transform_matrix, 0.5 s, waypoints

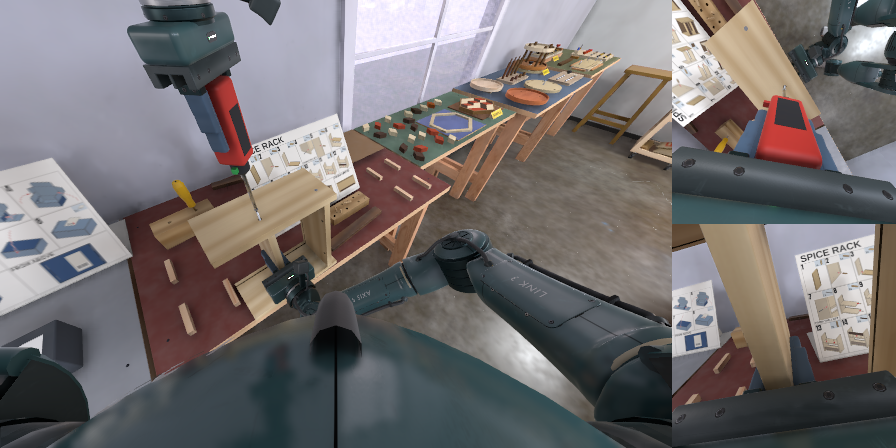R 430 169 925, 77 64 0, 64 -77 0, 16. L 412 154 1249, 0 0 -100, -99 12 0, 42. Base. Head 0 49. Camera 108 0 1402, 66 0 -75, 0 -100 0
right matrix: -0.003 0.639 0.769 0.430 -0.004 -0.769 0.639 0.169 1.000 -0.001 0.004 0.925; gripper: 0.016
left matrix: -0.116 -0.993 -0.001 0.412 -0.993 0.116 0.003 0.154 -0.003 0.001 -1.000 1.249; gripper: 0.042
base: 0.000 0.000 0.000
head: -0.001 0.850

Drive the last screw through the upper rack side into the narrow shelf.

right matrix: -0.001 0.641 0.768 0.430 -0.001 -0.768 0.641 0.169 1.000 0.000 0.002 0.925; gripper: 0.000
left matrix: -0.115 -0.993 -0.001 0.412 -0.993 0.115 0.003 0.154 -0.003 0.001 -1.000 1.234; gripper: 0.032
head: -0.001 0.849
